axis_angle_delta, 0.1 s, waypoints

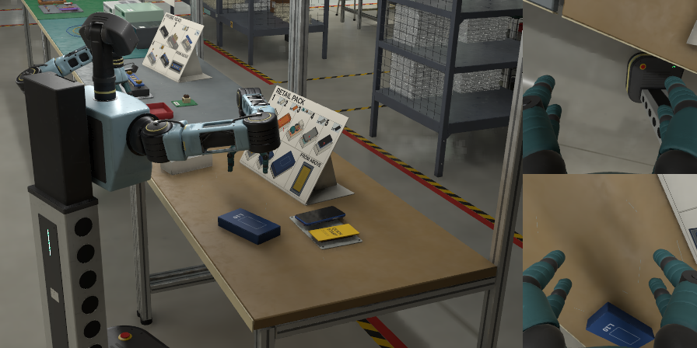R 431 -191 104, 0 1 -100, 67 -75 -1, 93, tips 19 -55 131, 19 54 132, -19 55 132, -19 -54 132. L 330 386 197, 0 0 -100, 0 -100 0, 112, tips 19 66 131, 19 -66 131, -19 -66 131, -19 66 131. Base. Camera -1027 -1796 962, 64 67 -38, 73 -68 1

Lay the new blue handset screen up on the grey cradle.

right position: 2.1 -8.4 -0.4; rotation: -0.05 0.00 -1.00 16.0; gripper: 9.5; thumb: 0.0 0.0 0.0; index: 0.0 0.2 0.0; middle: 0.0 0.0 -0.1; ring: 0.0 -0.1 0.0
left position: 0.0 0.1 0.0; rotation: 0.91 -0.43 -0.01 0.1
base: 0.0 -0.1 0.1
